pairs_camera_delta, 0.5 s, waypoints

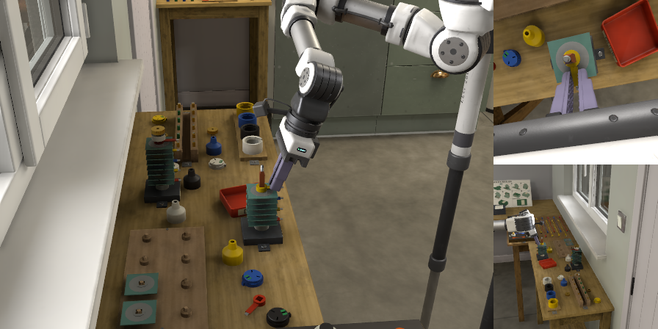R 58 35 1216, -35 84 42, -10 -48 87, 9. Base. Camera 737, 0 -88 -48

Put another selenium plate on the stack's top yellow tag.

position x=+0 y=-6 z=-3 rotation rx=+0.0 ry=+0.0 rz=+0.1 grip=+23
